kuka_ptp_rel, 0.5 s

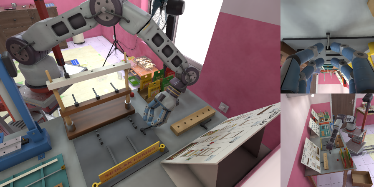R joints -9 60 74 -26 80 61, 852 -24 47, -42 -51 -75, 77 -64 0, 13, tips 18 -14 147, 18 15 147, -18 15 146, -18 -15 147. Torso joints 415. Base. Camera 946 -459 572, -24 73 -64, 95 32 1

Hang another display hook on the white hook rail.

PTP_REL {A1 0.57, A2 2.28, A3 -2.05, A4 0.95, A5 0.35, A6 1.43}
GRIP(12.5)
